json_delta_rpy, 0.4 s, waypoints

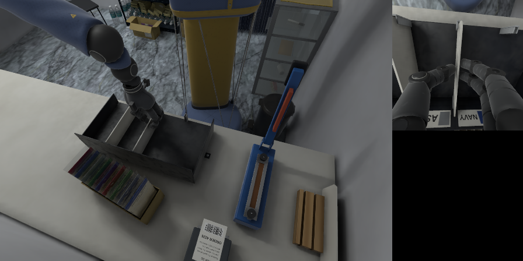R 558 -292 103, 3 6 -100, 34 94 7, 7, tips 0 -15 176, 15 14 178, -15 14 178. Base. Camera 1030 -84 756, -54 -3 -84, 2 100 -5

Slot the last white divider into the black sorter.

{"arm": {"position": {"x": 0.5, "y": 0.1, "z": 2.9}, "grip": 0.12, "thumb": {"thumb_x": 0.0, "thumb_y": -8.9, "thumb_z": 0.1}, "index": {"index_x": 0.0, "index_y": 9.3, "index_z": 0.1}, "middle": {"middle_x": 0.0, "middle_y": 9.9, "middle_z": 0.1}}, "base": {"forward": -0.1, "left": 0.1, "turn_left": 0.0}}
